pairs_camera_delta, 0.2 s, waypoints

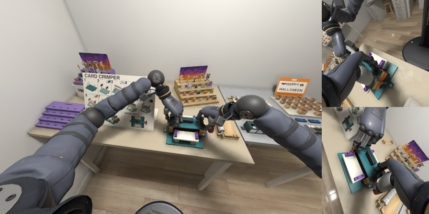R 203 90 513, 0 75 66, -49 -58 65, 18, tips 15 30 124, 23 64 125, 6 62 124, -10 41 64, -21 40 58. L 54 76 528, -1 74 67, -81 -40 44, 18, tips 14 -30 124, 24 -63 125, 6 -63 125, -10 -40 64, -21 -39 58. Base. Camera 522, 0 -74 -67

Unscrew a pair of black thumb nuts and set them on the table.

R: position x=-1 y=-1 z=+1 rotation rx=+0.0 ry=-19.4 rz=-17.4 grip=-16 thumb thumb_x=+2 thumb_y=+23 thumb_z=-8 index index_x=-1 index_y=-11 index_z=-3 middle middle_x=-1 middle_y=-10 middle_z=-4 ring ring_x=+0 ring_y=+0 ring_z=-3 little little_x=+1 little_y=+0 little_z=-2 | L: position x=+0 y=+0 z=+0 rotation rx=+0.0 ry=-19.4 rz=-17.4 grip=-15 thumb thumb_x=+3 thumb_y=-14 thumb_z=-4 index index_x=-1 index_y=+7 index_z=-2 middle middle_x=+0 middle_y=+6 middle_z=-3 ring ring_x=+0 ring_y=+0 ring_z=-3 little little_x=+1 little_y=-1 little_z=-3
